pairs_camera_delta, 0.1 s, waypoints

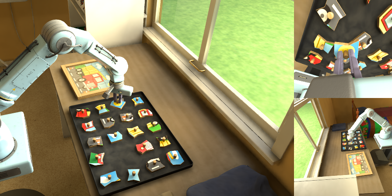R -151 9 1352, -8 79 61, 97 21 -14, 13. Base. Camera 1689, 7 -79 -61

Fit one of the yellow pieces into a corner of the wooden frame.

position x=-22 y=-59 z=+74 rotation rx=+1.7 ry=-18.9 rz=-14.8 grip=-3 | base forward=+0 left=+0 turn_left=+0.0
